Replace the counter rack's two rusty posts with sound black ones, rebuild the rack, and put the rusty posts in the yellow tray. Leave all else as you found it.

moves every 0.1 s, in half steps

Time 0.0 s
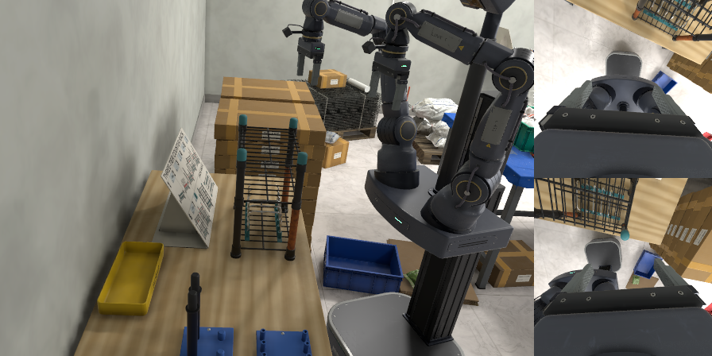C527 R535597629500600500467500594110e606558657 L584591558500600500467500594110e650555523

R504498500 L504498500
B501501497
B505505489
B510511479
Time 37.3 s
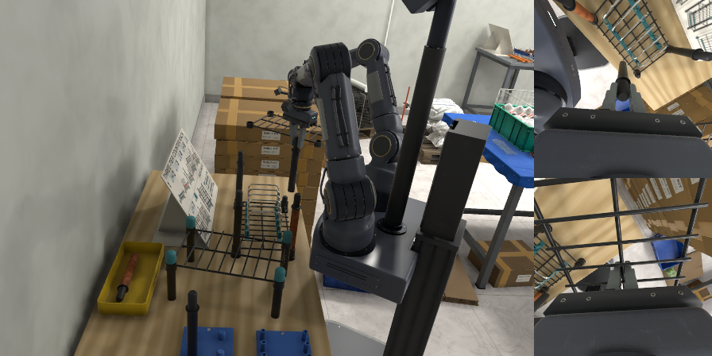C527 R533667685500600500547500588006e591575644 L531648606500600499427500569020e538562533

L502546594
L494552589
L487556577
L485556551
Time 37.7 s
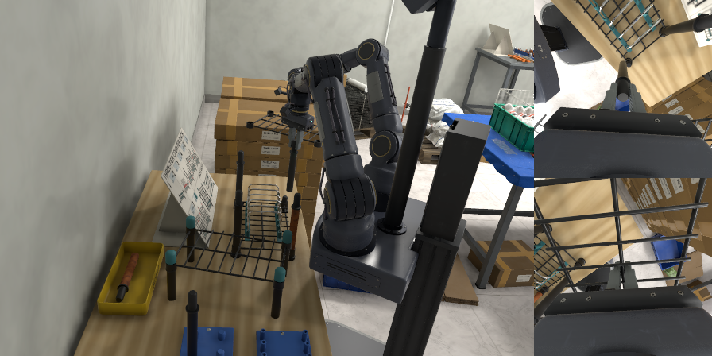C527 R533667685500600500547500588006e591575644 L531660626500600499427500569020e538573552

L488550525
L492528507
L498508500
L500498498
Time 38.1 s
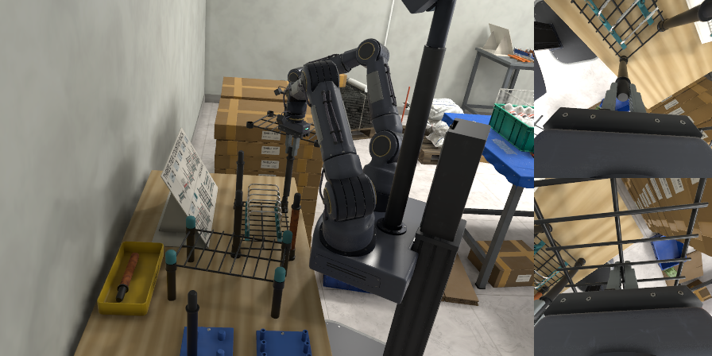C527 R533667685500600500547500588006e591575644 L529667629500600500427500569020e537578557

hold
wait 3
L500496496
hold
L500498496
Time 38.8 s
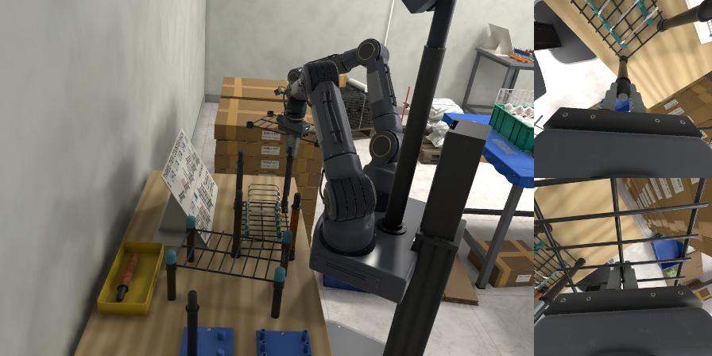C527 R533667685500600500547500588006e591575644 L529667629500600500427500569020e537577557

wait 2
L500498496
L496500498
L496502498
L498506498
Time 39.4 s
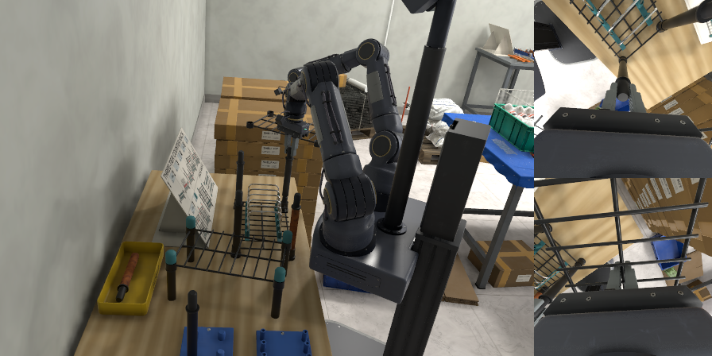C527 R533667685500600500547500588006e591575644 L528667629500600500427500569020e537578557

L500508496
L500508496
L502506496
L502508498
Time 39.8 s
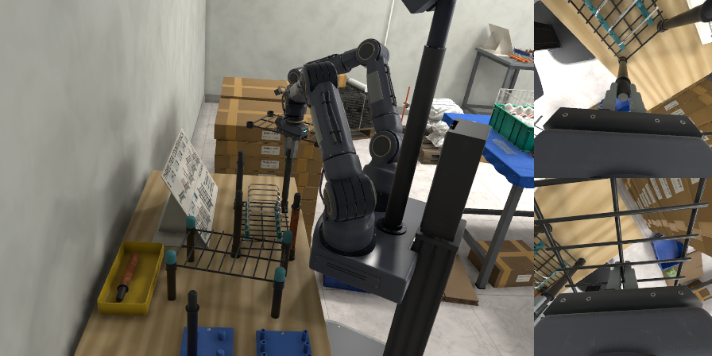C527 R533667685500600500547500588006e591575644 L528669629500600500427500569020e537578558

L500508498
L500508496
L500508496
L500508496
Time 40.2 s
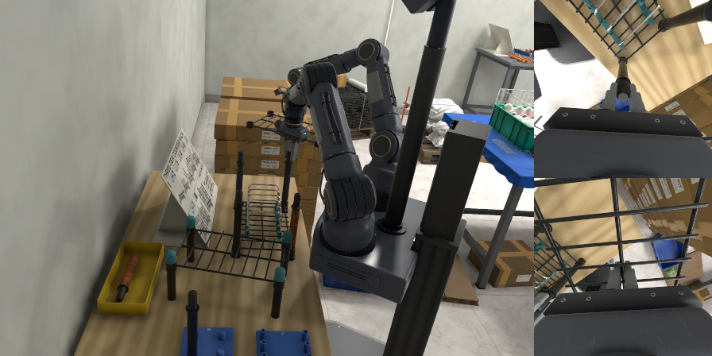C527 R533667685500600500547500588006e591575644 L528672629500600500427500569020e536579559

L502508498
L502508496
L500506496
L500506496
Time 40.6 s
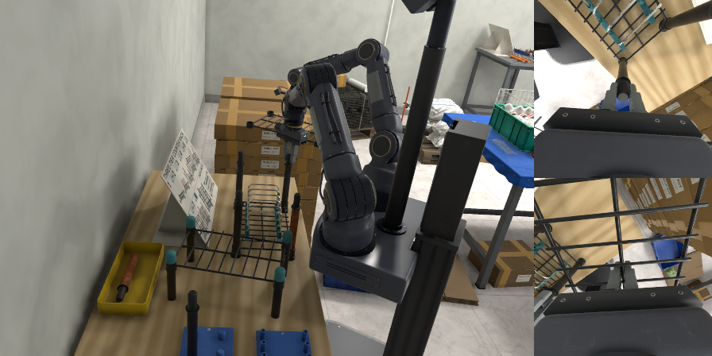C527 R533667685500600500547500588006e591575644 L528674629500600500427500569020e536580559

L500506498
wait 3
L500498498
hold
hold
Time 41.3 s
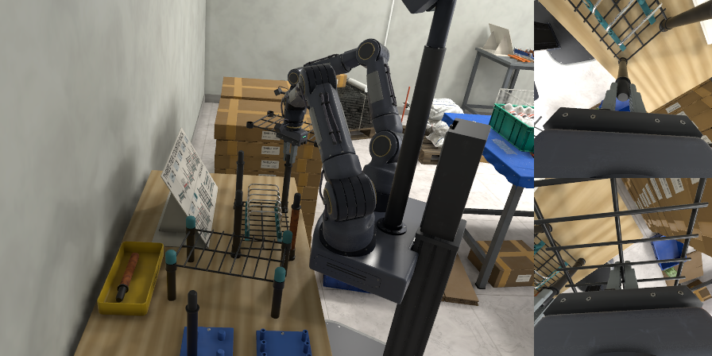C527 R533667685500600500547500588006e591575644 L528675630500600500427500569020e536581560

hold
L502498496500500500524
hold
hold
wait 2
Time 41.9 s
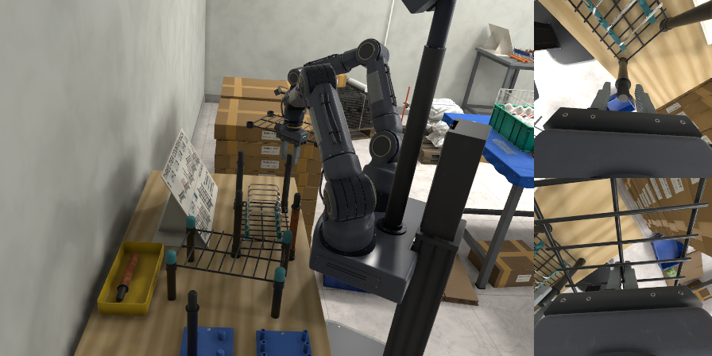C527 R533667685500600500547500588006e591575644 L528675629500600500427501569044e536580560

hold
L500490498
L500468498
L502448496
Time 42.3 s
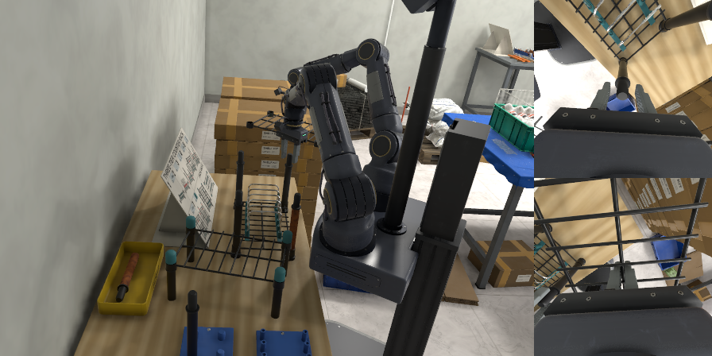C527 R533667685500600500547500588006e591575644 L528672630500600500427501569044e536580559

L502442496
L502454496
L502474498
hold
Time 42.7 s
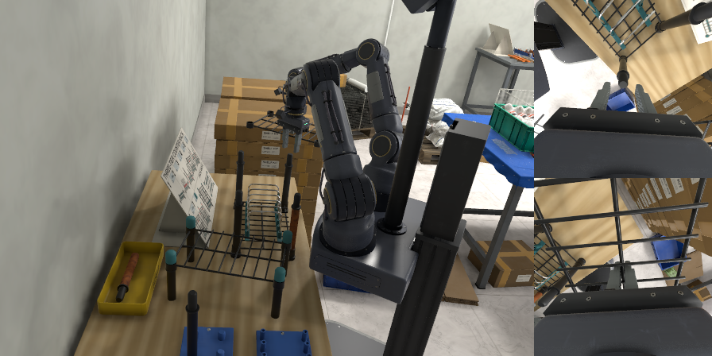C527 R533667685500600500547500588006e591575644 L528662629500600500427500569044e537577556

hold
hold
hold
L500494468498500502500
L500488434496500504500
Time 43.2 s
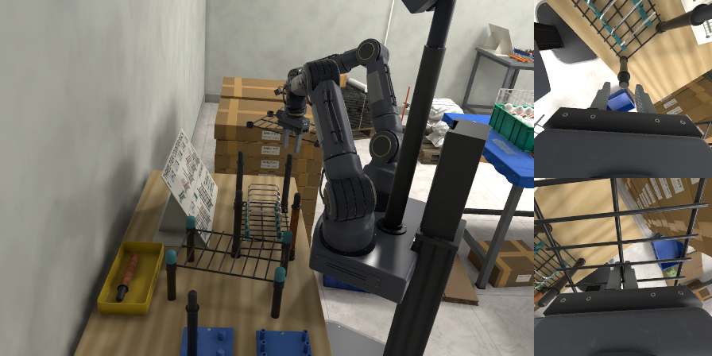C527 R533667685500600500547500588006e591575644 L528662627500600499427501569044e538575555

L500484408495500508500
L503486394489500511500
L505488385487500513500
L507492385485500513500
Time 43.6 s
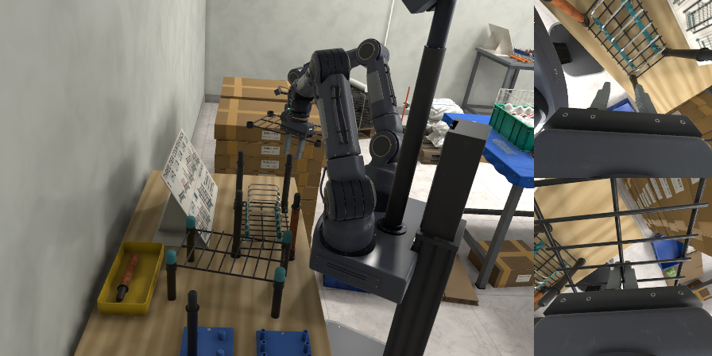C527 R533667685500600500547500588006e591575644 L528660606492599492427500569044e541565541

L507496385485500513500
L507498387485500513500
L507500385485498515500
L507502383485498515500e510480443
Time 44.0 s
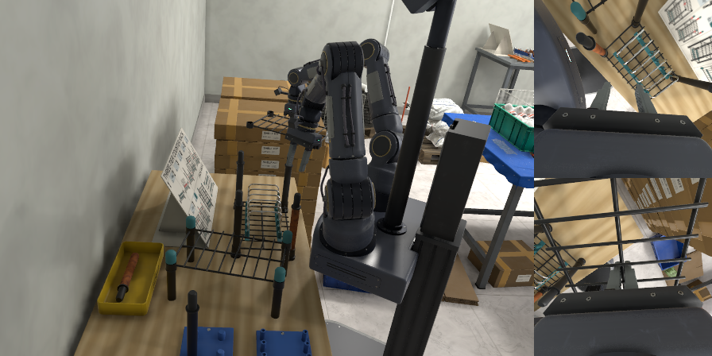C527 R533667685500600500547500588006e591575644 L530660581482597482427500568044e546558527

L503506386485500513500
L501510392487500513500
L502508410489500511500
L501506430490500507500
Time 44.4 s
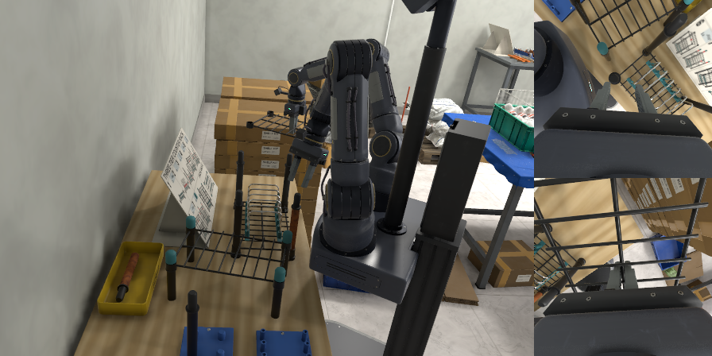C527 R533667685500600500547500588006e591575644 L530661560474593474427499569044e547555516

L500504462494500504500
hold
L502500496
hold
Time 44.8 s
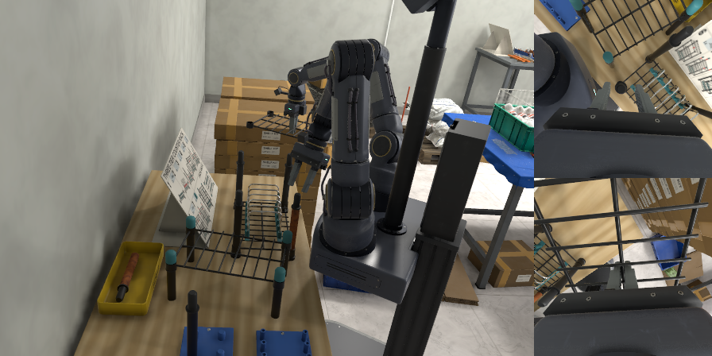C527 R533667685500600500547500588006e591575644 L530662554472591471427499569044e548555514

L502504496
L502526496
L502550496498498500500
L502554498
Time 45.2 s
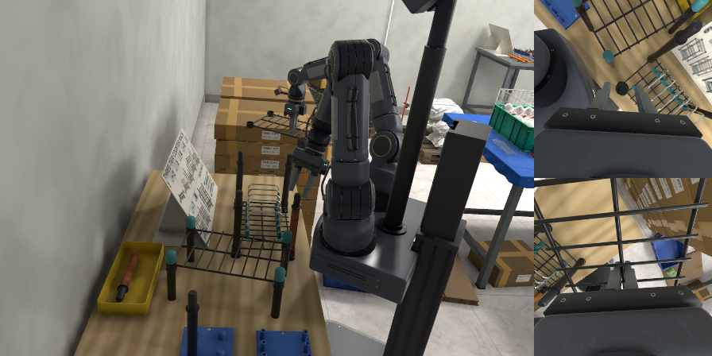C527 R533667685500600500547500588006e591575644 L530668553472591470427500568044e548556520

L502546498
L502526496
hold
hold
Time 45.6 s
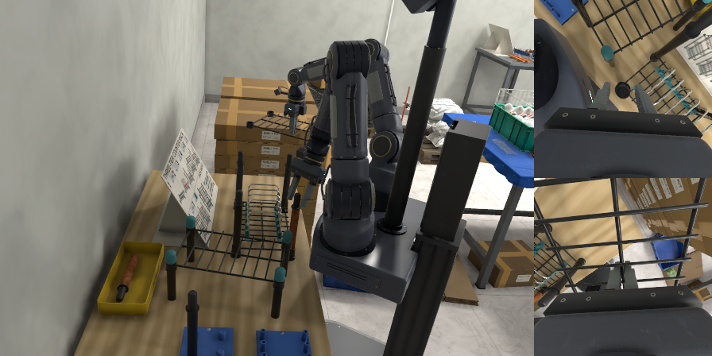C527 R533667685500600500547500588006e591575644 L530674553472591469427500568044e548557526

L502498498502500500460
L502500498502500500460
L502500498500500500460
hold
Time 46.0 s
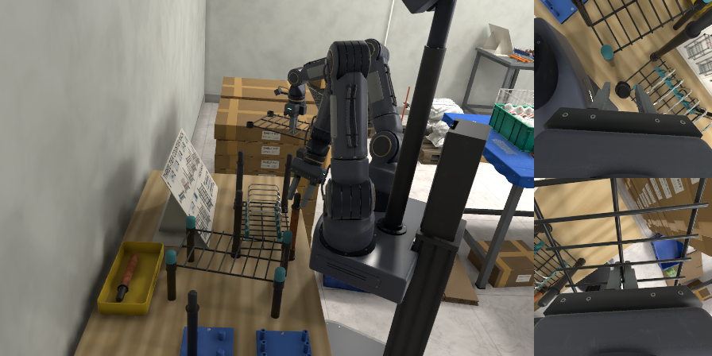C527 R533667685500600500547500588006e591575644 L530674553472591470427500568044e548557526

hold
hold
L500498498500500500460
L500498498500500500472
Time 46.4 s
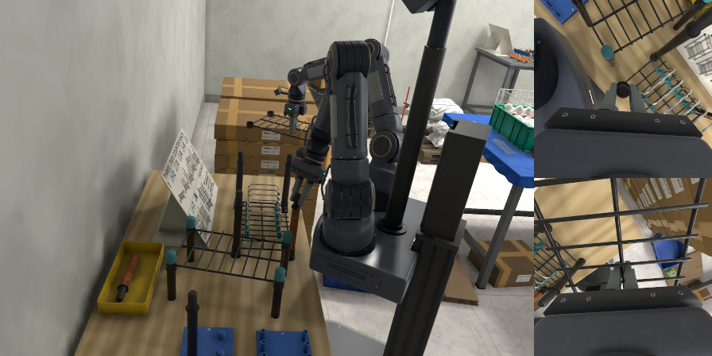C527 R533667685500600500547500588006e591575644 L530674554472591470427500568021e548557526

hold
hold
L502496496
L502478496
L502460498
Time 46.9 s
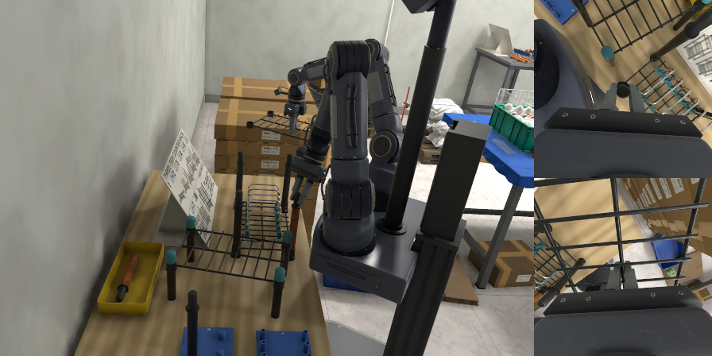C527 R533667685500600500547500588006e591575644 L530674553472591470427500568020e548557524

L500452498
L500458498
L502474498
hold
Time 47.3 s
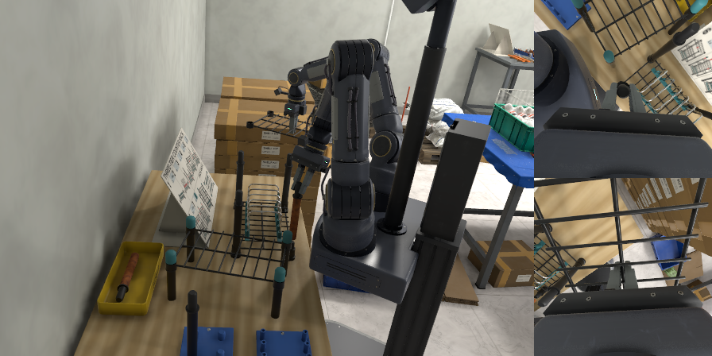C527 R533667685500600500547500588006e591575644 L530665554472591470427500568020e548555516

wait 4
L500500496
hold
hold
hold
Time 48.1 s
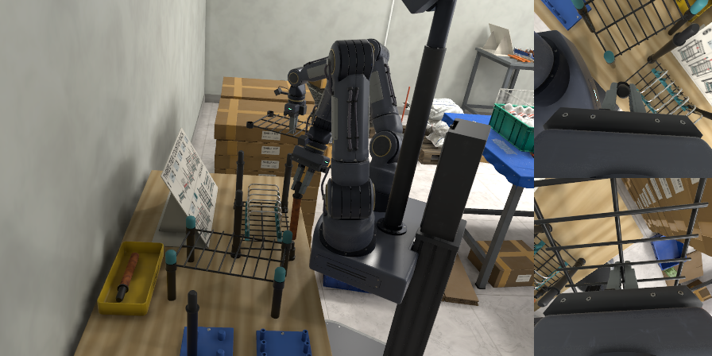C527 R533667685500600500547500588006e591575644 L530665553472591469427500568020e548555517

L477488487506496496500
L450476477509490491500
L430466464513486489500
L419460459513484491500
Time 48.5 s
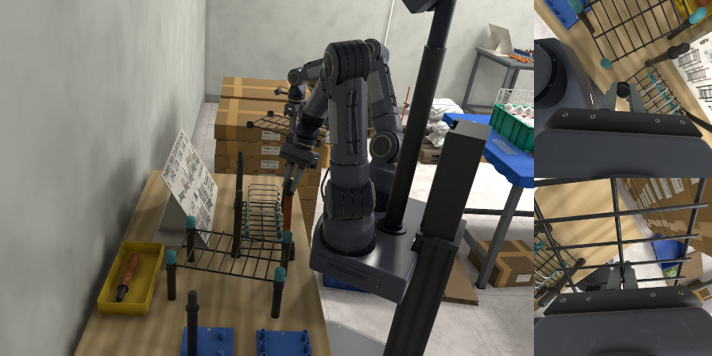C527 R533667685500600500547500588006e591575644 L521660549479594474422501563020e543554506

L415460453515484491500
L416462447515484489500
L416466443515484489500
L416472441515484491500
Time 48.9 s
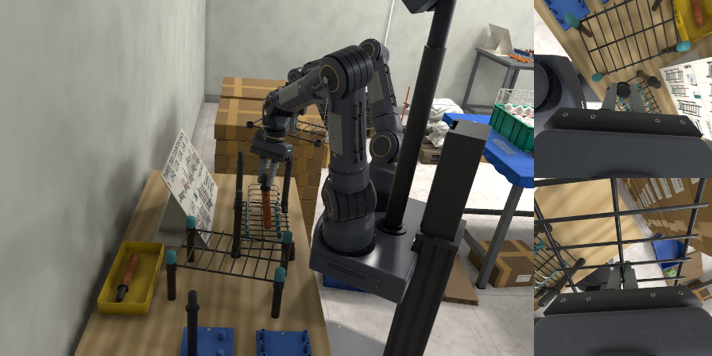C527 R533667685500600500547500588006e591575644 L502652539491598483415501553020e541556489

L416476441516482493500
L416480439518482493500
L416486439518484493500
L414490439518484493500
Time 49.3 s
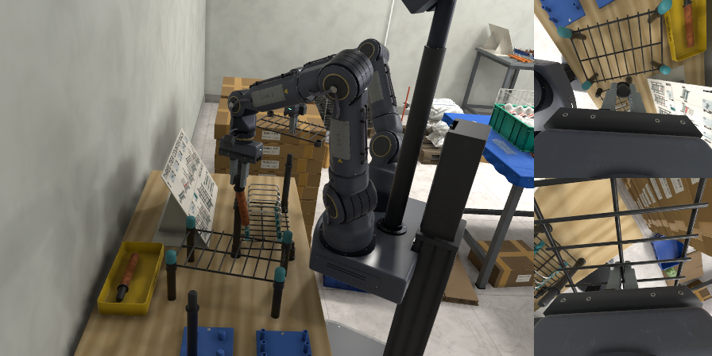C527 R533667685500600500547500588006e591575644 L485649528498600494410500543020e540557484

L412496442518482493500
L410500444518482495500
L408506446518484497500
L409512450518484497500
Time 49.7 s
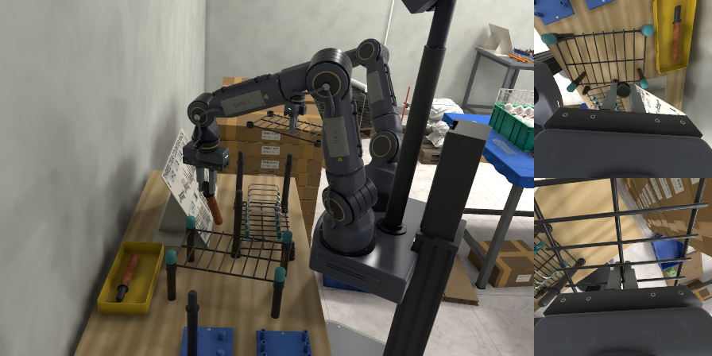C527 R533667685500600500547500588006e591575644 L463648514504599510404501529020e531558491

L407520456518484497500
L405530462520482497500
L412546472520482497500
L416560479520482497500
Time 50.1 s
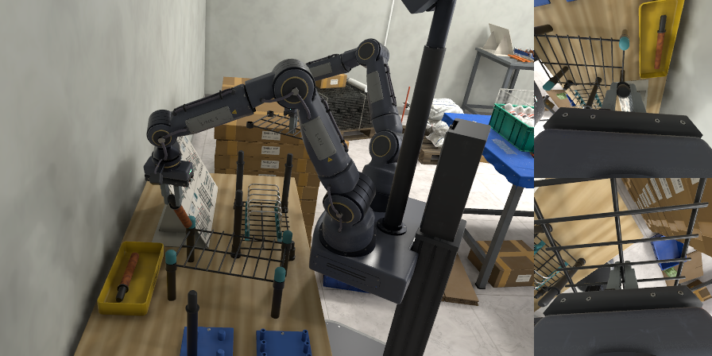C527 R533667685500600500547500588006e591575644 L442656506505597525401501516020e511568497

L425572491520484499500
L432582496520482501500
L438586502520482501500
L442584504518484501500
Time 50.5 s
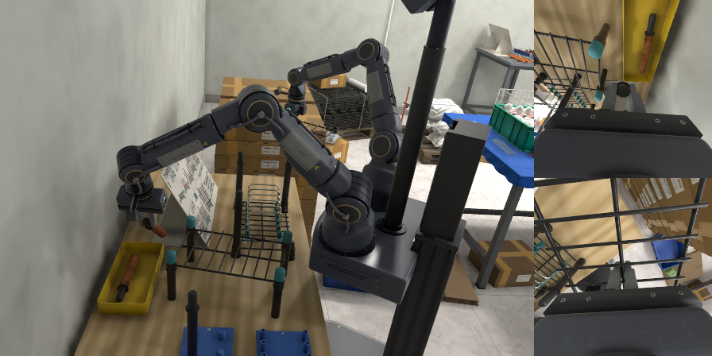C527 R533667684500600500547500588006e592575644 L426673504502592539400500504020e494583495

L452570503516486501500
L466552504512488501500
L482528503508494499500
hold
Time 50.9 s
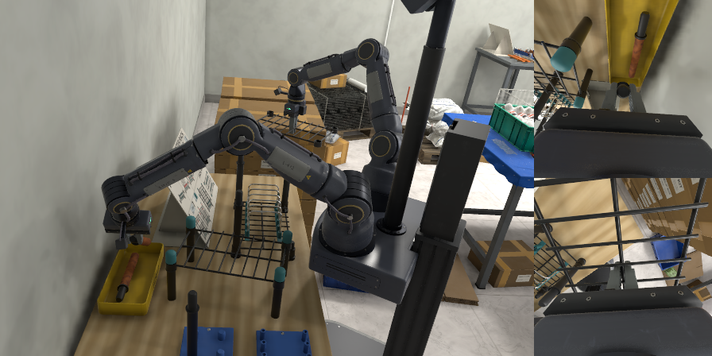C527 R533667684500600500547500588006e592575644 L418685505499588547400501496020e486595492

hold
hold
hold
L502498500
L502498502
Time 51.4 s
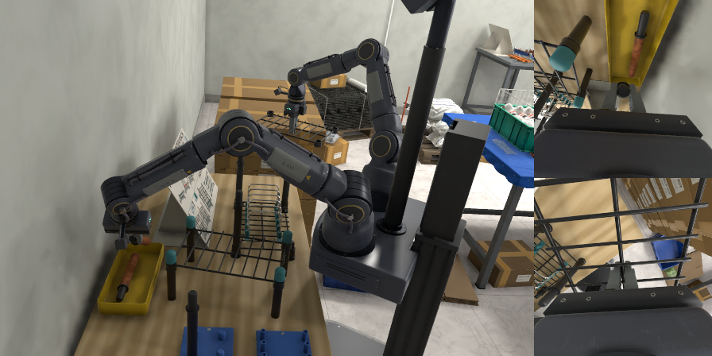C527 R533667684500600500547500588006e592575644 L418685505499588547400501496020e486595492

L504498504
hold
hold
hold
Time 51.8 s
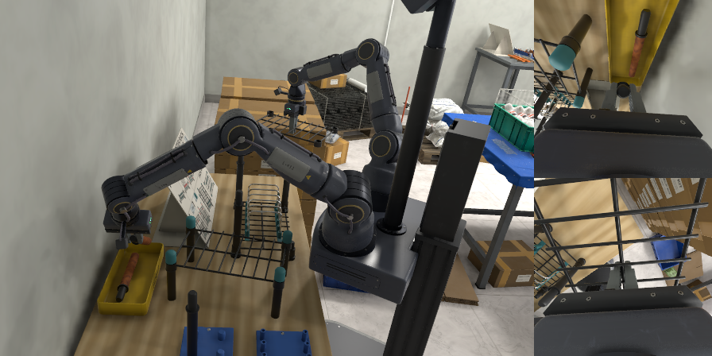C527 R533667684500600500547500588006e592575644 L418685505499588547400501496020e486595492

L506522498500500502500
L508544497500498502500
L508548497
L504540498
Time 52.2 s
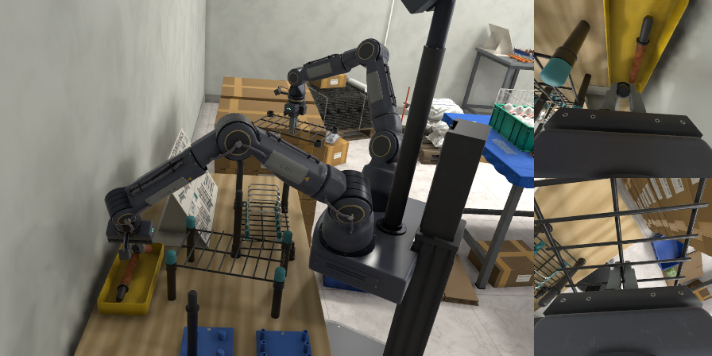C527 R533667684500600500547500588006e592575644 L419694505498588547400500495020e484598492

L504536496
L503530492
L503534482
L502538472
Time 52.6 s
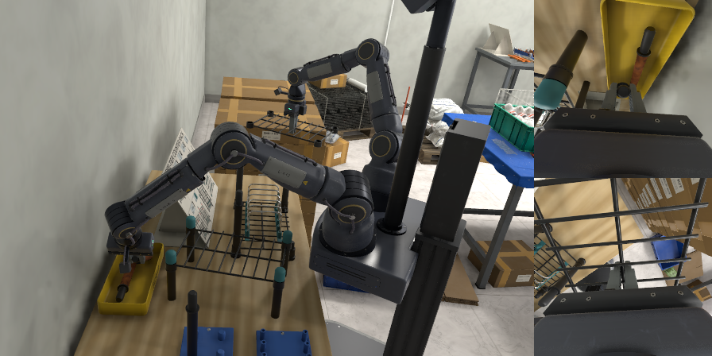C527 R533667684500600500547500588006e592575644 L419701503498588548400500495021e482603490

L504550466
L504560466
L502560472
L502562476
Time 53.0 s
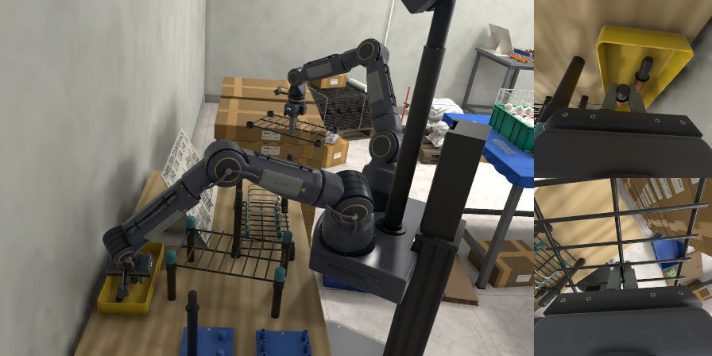C527 R533667684500600500547500588006e592575644 L419715496498587548400500495021e479612486

L503554482
L503542488
L501532492
L502526494
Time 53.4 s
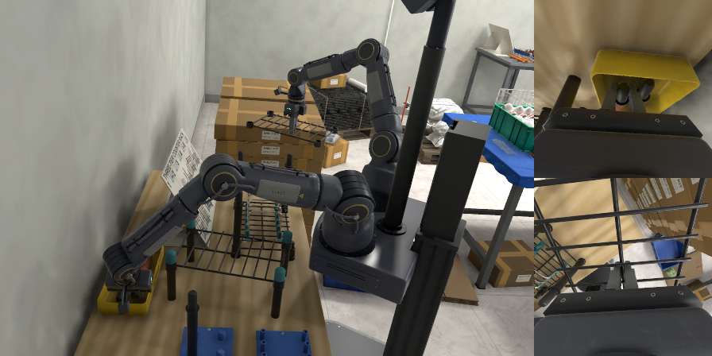C527 R533667684500600500547500588006e592575644 L420724494498587548400500495020e477620484

hold
L502502498
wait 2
L502500500498500500510
hold
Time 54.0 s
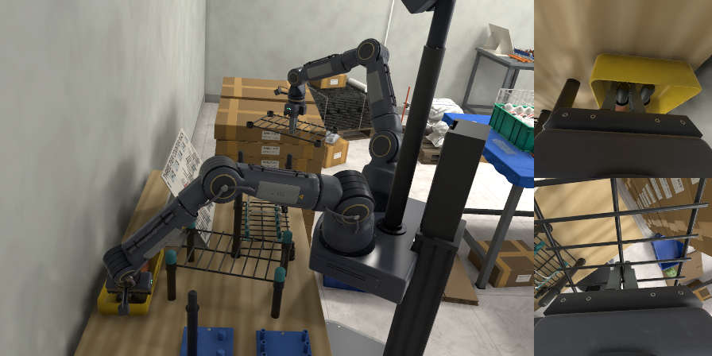C527 R533667684500600500547500588006e592575644 L420725494498588548400500495020e477622484

hold
hold
hold
hold
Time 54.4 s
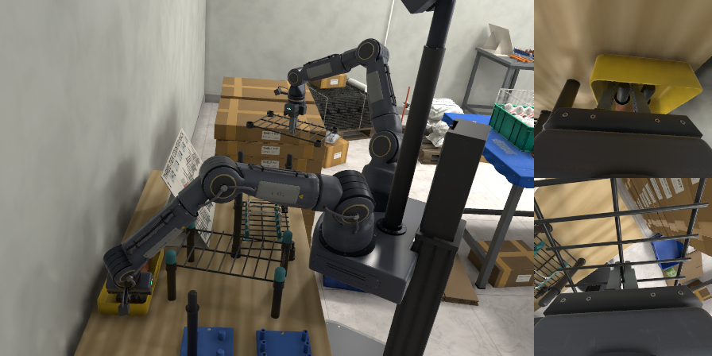C527 R533667684500600500547500588006e591575644 L420725494498588548400500495030e477622484

L502492498
L502470498
L504444498498502500514
L511424489494508500500
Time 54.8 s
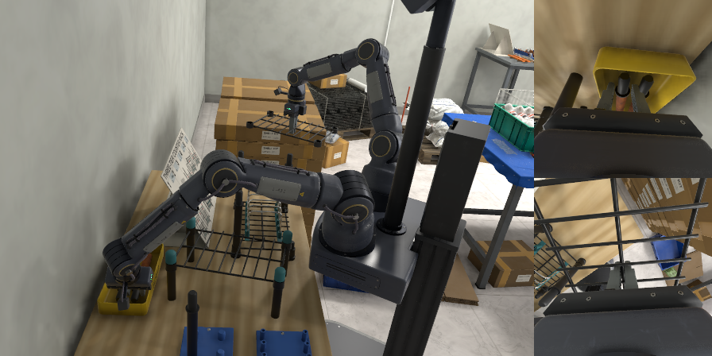C527 R533667684500600500547500588006e592575644 L420719493498588547400500496030e478616484

L523416478492514501500e519434515
L538416463488522501500
L547418453484528501500
L555418444482530501500
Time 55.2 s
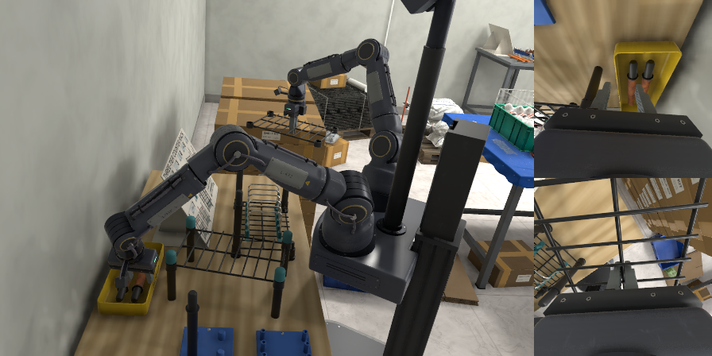C527 R533667684500600500547500588006e592575644 L427701486503592538401499511044e484600486

L558422442482530501500
L558426442482528503500
L558430440482528505500
L562432440482530505500
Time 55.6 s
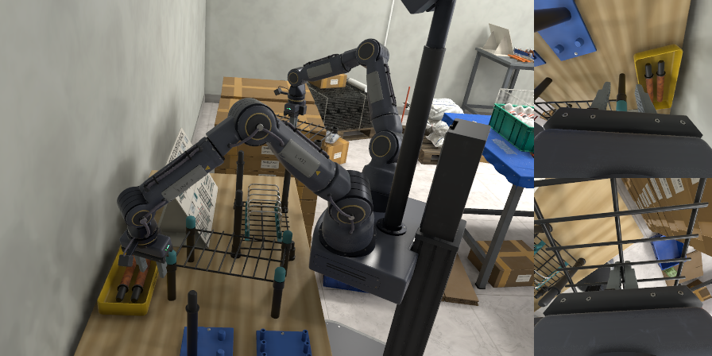C527 R533667684500600500547500588006e591575644 L439684473507597524405499532044e495584486

L564436436482530505500
L566440434482530507500
L568446433484530507500
L572456429484530507500
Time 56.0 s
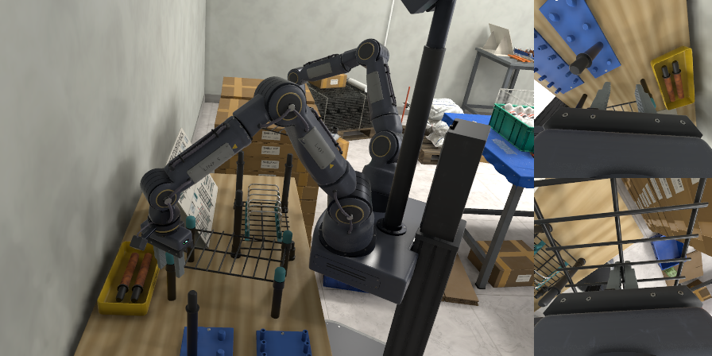C527 R533667684500600500547500588006e591575644 L453671459505599510415499553044e509571483

L570470429485528509500
L558492440489524509500
L541512457492518507500
L521512477
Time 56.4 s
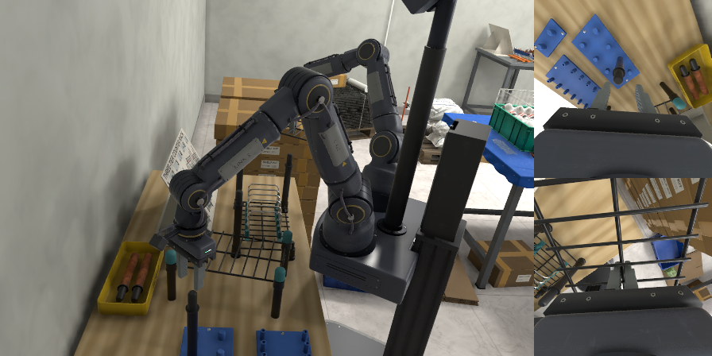C527 R533667684500600500547500588006e591575644 L466669447500600501426499568044e520565480

L507504492498502500500
hold
hold
L500526498
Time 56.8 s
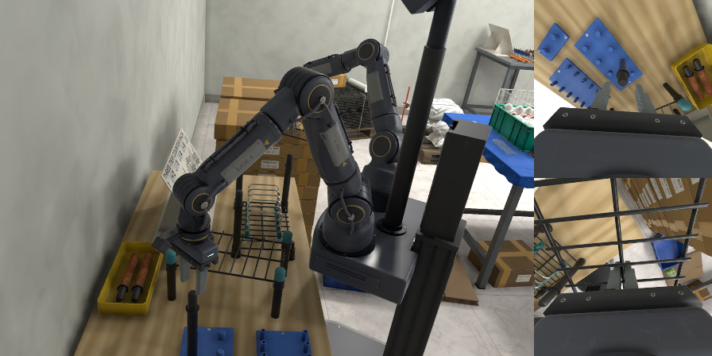C527 R533667684500600500547500588006e591575644 L466670446500600500427500568044e520565479

L500552498
L500556498
L502544498
L502526500
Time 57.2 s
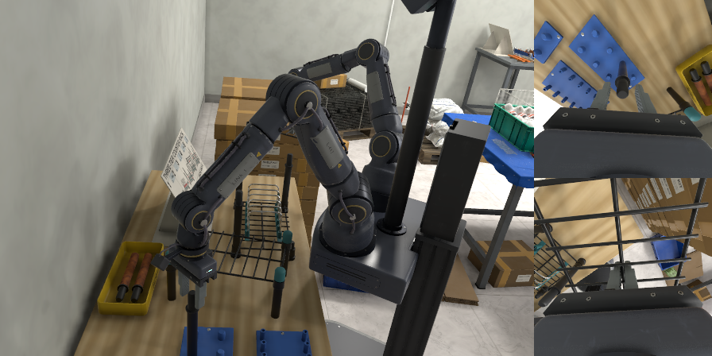C527 R533667684500600500547500588006e591575644 L466681445500600500427500568044e513570479

L502508500
hold
L502498500500500500460
L502498500500500500460
L502498498500500500460
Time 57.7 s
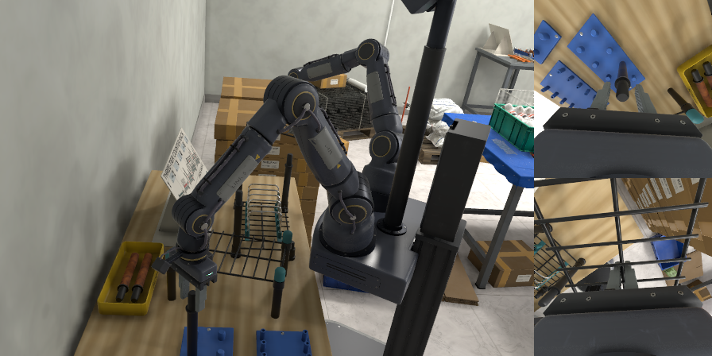C527 R533667684500600500547500588006e591575644 L466682445500600500427500568044e513570479

hold
hold
L502500500500500500468
hold
